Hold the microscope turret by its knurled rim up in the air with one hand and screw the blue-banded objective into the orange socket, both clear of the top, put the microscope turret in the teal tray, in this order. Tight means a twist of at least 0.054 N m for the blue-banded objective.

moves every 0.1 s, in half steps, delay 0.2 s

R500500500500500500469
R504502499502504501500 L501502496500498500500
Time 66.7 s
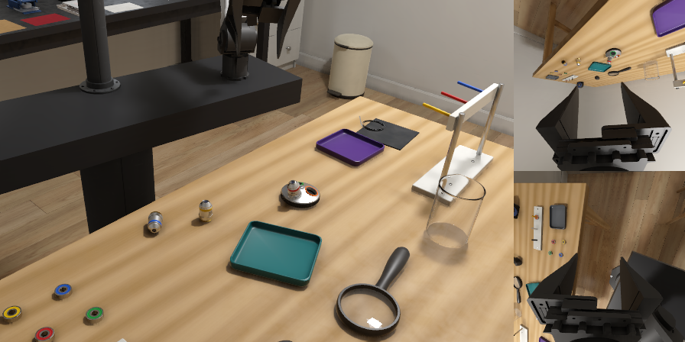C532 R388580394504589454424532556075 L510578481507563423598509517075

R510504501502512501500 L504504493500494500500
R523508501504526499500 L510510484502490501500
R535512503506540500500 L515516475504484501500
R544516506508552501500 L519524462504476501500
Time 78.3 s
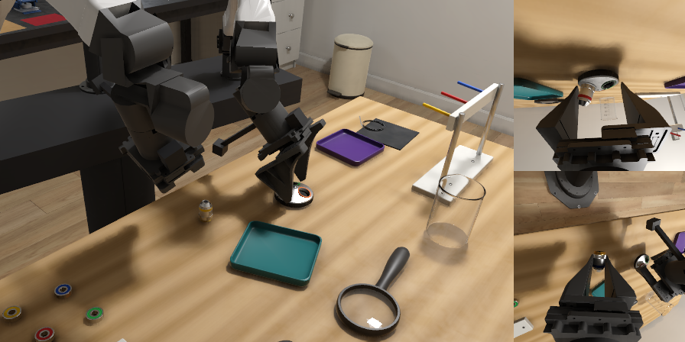C532 R476607415519592535575463555021 L530624433561574471537506593075

L497518497
L497514497
hold
hold
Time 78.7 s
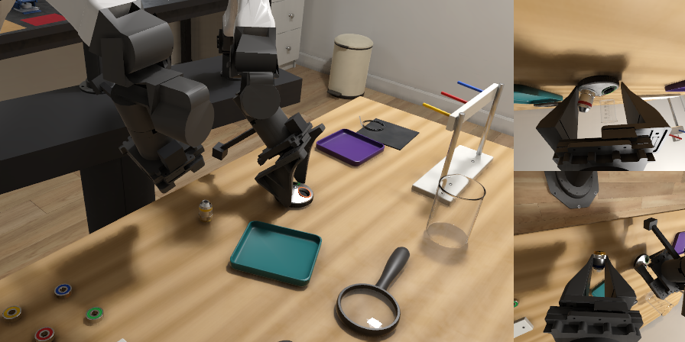C532 R476607415519592535575463554021 L530627432561574471537506593075

hold
L497508501501500503485
hold
hold
hold
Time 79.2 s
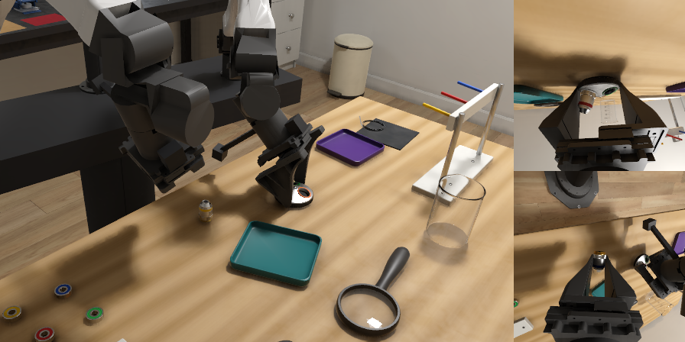C532 R476607415519592535575463554021 L530627432561574471537506593069

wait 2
R503496505499496496500 L498498499
R504494508499490489500 L497488501
R507490511498480480500 L498472499499504502500
R512484515497472472500 L497454497496510501500
R515478520497466465500 L491444490492524497500
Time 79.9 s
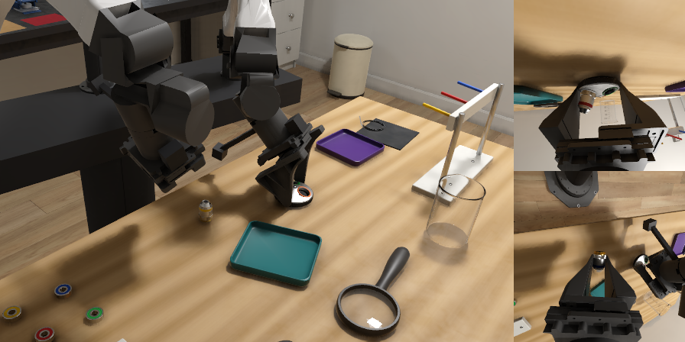C532 R476607416521591536572461558021 L529627433560575472537504593069

R516474522496464463500 L489446490489536496500
R516474522494462460500 L484456490487550496500
R518476523495460458500 L476464490485560493500
R517476525497460459500 L476468490485562493500
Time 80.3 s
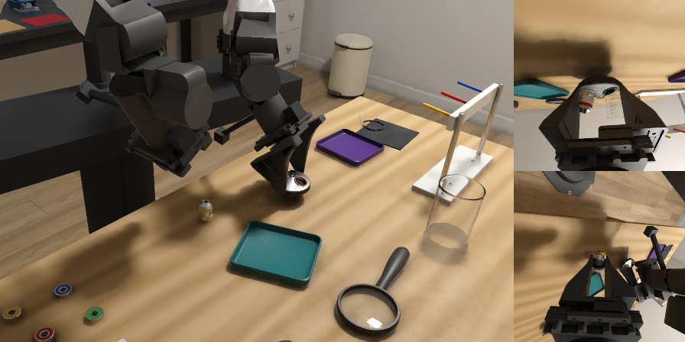C532 R479603419532586539546449573021 L527620433554574460554506584069

R517476525496460461500 L476466490485562493500
R515474524494460460500 L477464488483564494500
R515474524495460458500 L475462487483564494500
R513472523495460458500 L475462487483564494500
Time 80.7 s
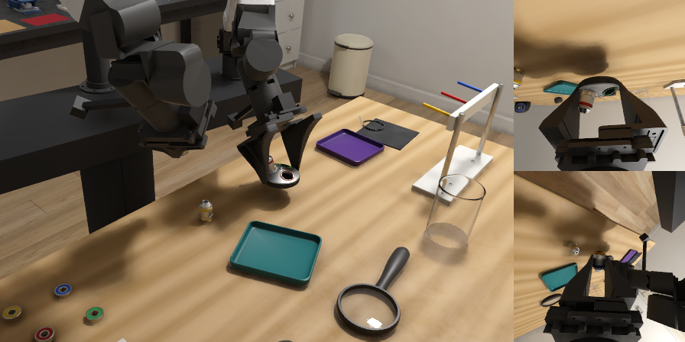C532 R482600423542577547511444582021 L521617434533571437585507553069

R513472523495460458500 L472462489483566494500
R513472523495460458500 L474462489483566494500
R515476524495460458500 L474464489483564494500
R515478524494460460500 L473464491481564494500
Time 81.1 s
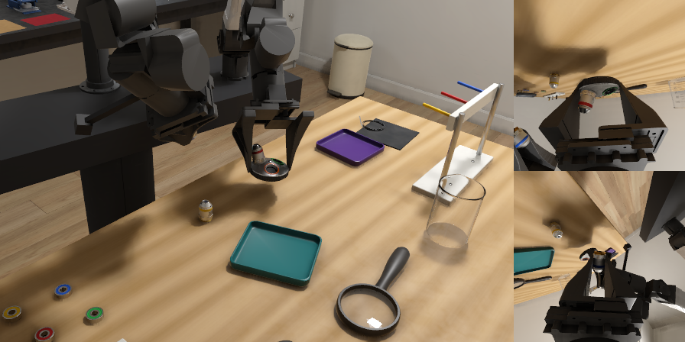C532 R484596427548567557474449582021 L515613434502566425599508510069

R513480523494460460500 L473464491483566494500
R514480522492460460500 L474462489483566494500
R515482518492462460500 L474460489481564494500
R516484520492460460500 L473466493483564494500
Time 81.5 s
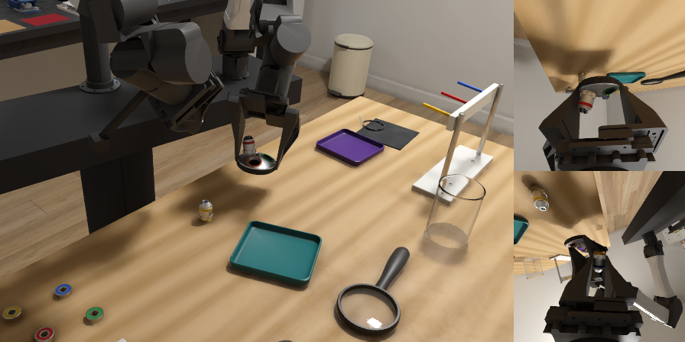C532 R487593432547557567441464572021 L510610435470562427594505466069

R516488520494460460500 L473470497485566495500
R514488522494460460500 L473472497487566496500
R512486521494462460500 L473470499485566495500
R513486519494464462500 L473468499486564497500
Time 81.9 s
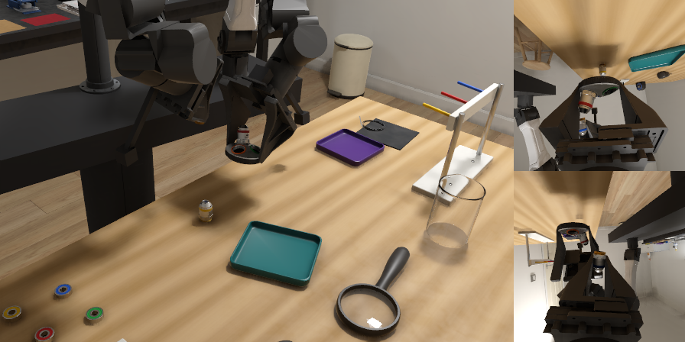C532 R489590435542549576417487554021 L504606436443558442570498429069

R513488517494466466500 L477470501486558497500
R511492512496476475500 L484474499488544498500
R508494509499484485500 L485480499491530501500
R504496506501492492500 L489486496495516503500
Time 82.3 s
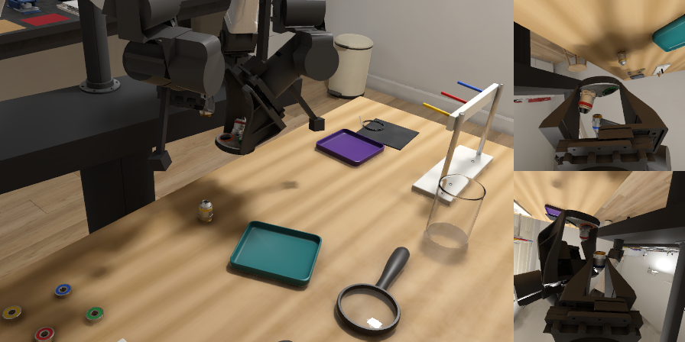C532 R491588438534544583406510533021 L500603437426558466536491407069

R504496506502496494500 L491490495497508503500
hold
hold
hold
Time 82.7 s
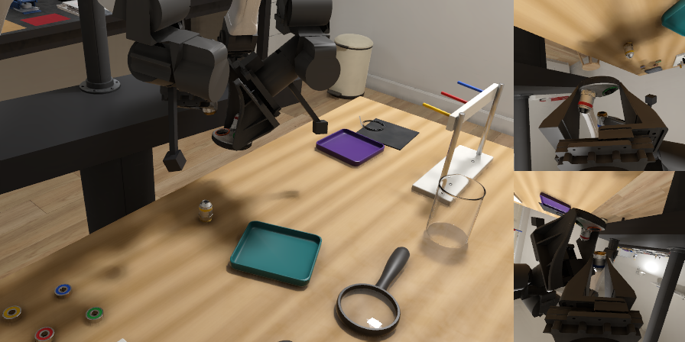C532 R492588439532543585405515528021 L499602438423558473527490404069

R507502504503500497500
R511508506506500494500
R518516508511500491500
R521524511514500490500
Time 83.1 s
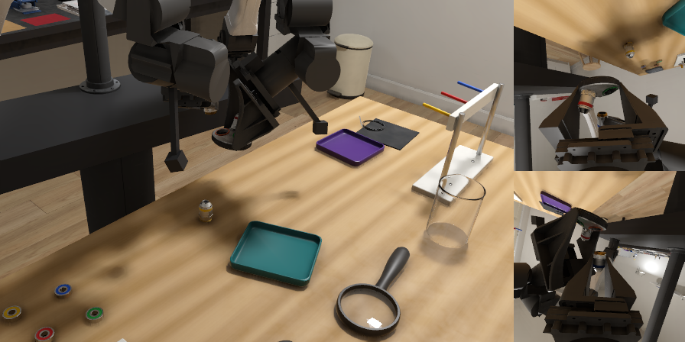C532 R493589438533541585406516529021 L499602438423558473527490404069

R520528509511500491500
R513526506
R508518503505500497500
R506510502
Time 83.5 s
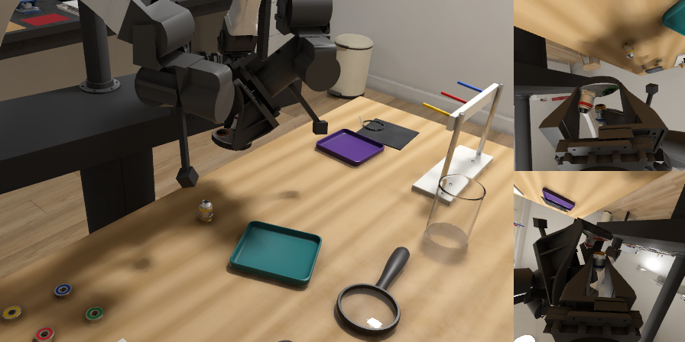C532 R496594440535535587407519530021 L499602438423558473527490404069

R504506506
R503504505
hold
hold
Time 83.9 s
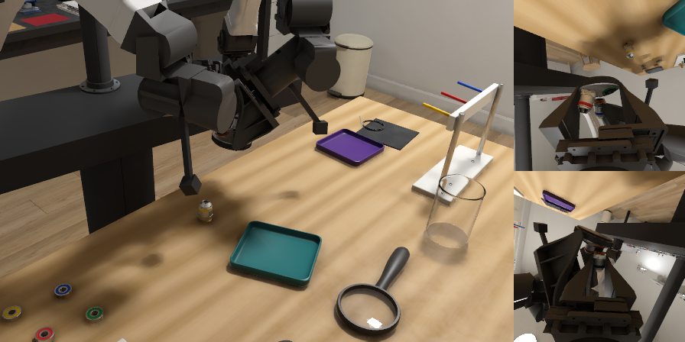C532 R497595440535534587407520530021 L499602438423558473527490404069

hold
R501502503502500501500
R499504502
R500506500
R501508503501498503500
R501510503
R503508499
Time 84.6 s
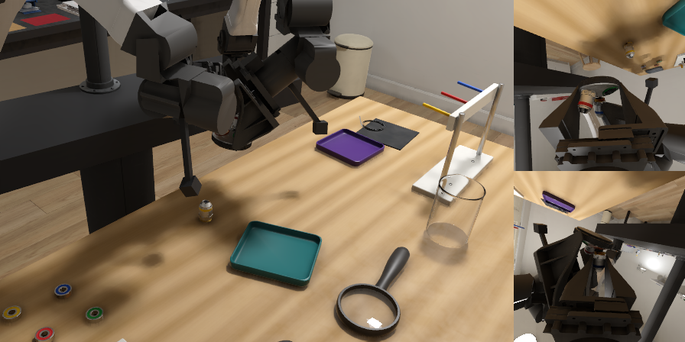C532 R496596439535534587407519530021 L499602438423558473527490404069

R503506503
R504506501
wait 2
R504508499503508499500 L496490494495494503500
R504508499504518499500 L496490494492484504500
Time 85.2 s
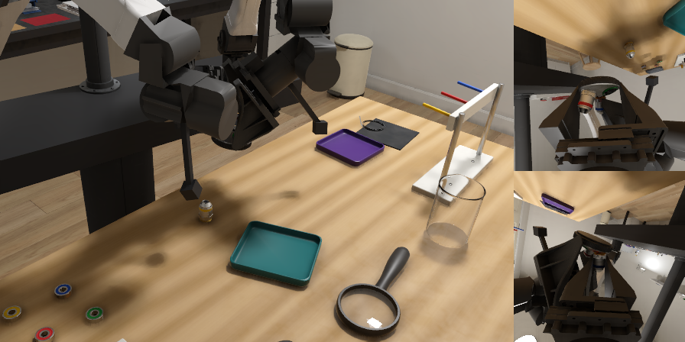C532 R497597440534534588406518529021 L499602438423558473527490404069

R503506503506526500500 L493486496490474505500
R501500503506534500500 L491480495487466506500
R500496500507538498500 L493478496487462506500
R497494501507540498500 L493480496487462506500
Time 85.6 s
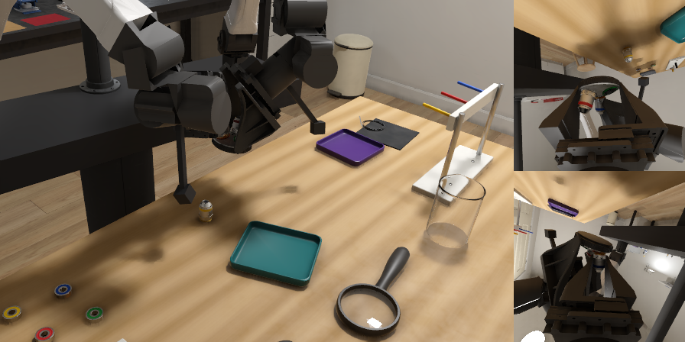C532 R497599439545531583411517542021 L499604438427557462539489408069

R497496501507540498500 L495482496487462506500
R497496503507540498500 L495482496487460506500
R499496504507538498500 L497482497487460506500
R501494504507538498500 L500482494488460504500
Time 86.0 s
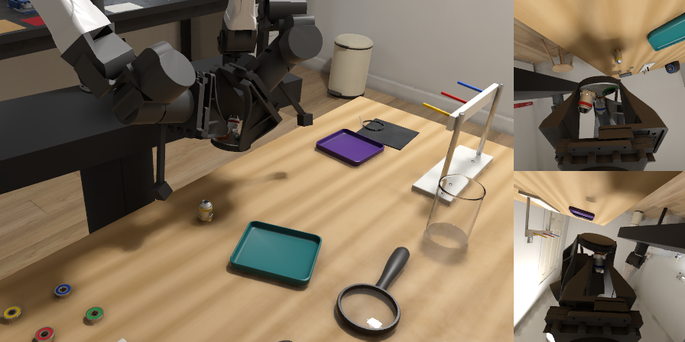C532 R497599439567527569426515566021 L498603439439553442562486422069

R501490503507538498500 L500482494488460504500
R499488502508538496500 L501482492488458504500
R499488502506538496500 L503484492488456504500
R499486502506538496500 L503486491489458503500
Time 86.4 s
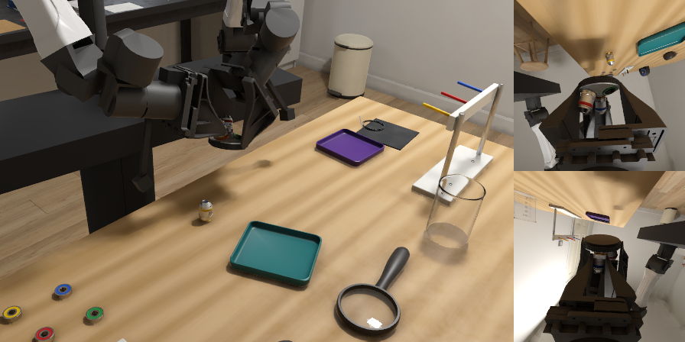C532 R497599439583524550447510584021 L497603440455549426580486442069

R501484503504530495500 L505484491489464503500
R501484504502520494500 L507484492489472501500
R503484505502510494500
R503486505500504494500
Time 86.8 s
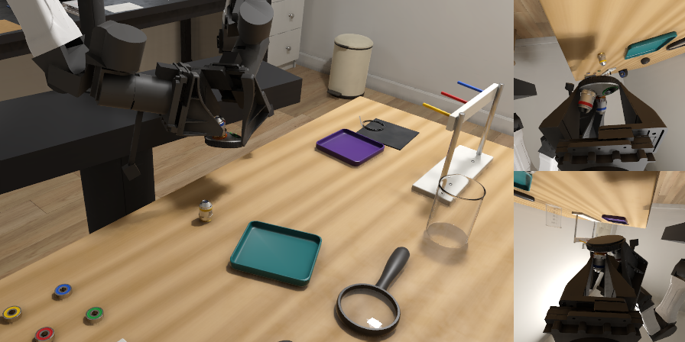C532 R497598438593523529469506595021 L496603440473546415592486463069

L509486492494494498500
hold
R503484505 L510486491
R503486505499498496515
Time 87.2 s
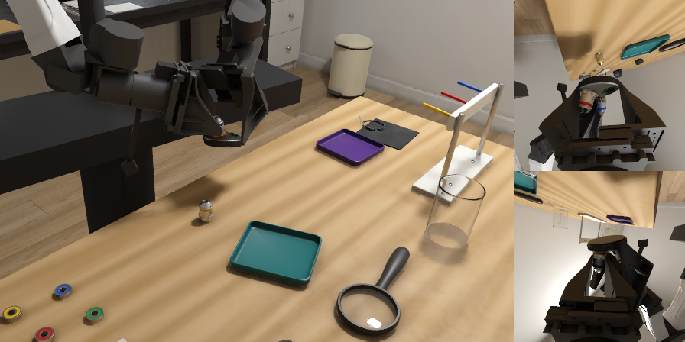C532 R497598438594523525473505596021 L496603440476545414593486466069

R504496506499498497500 L511486491494498498500
R507506504497498501500
R506502502497502501500 L506482489492504499500
R502492501 L503480484490508499500
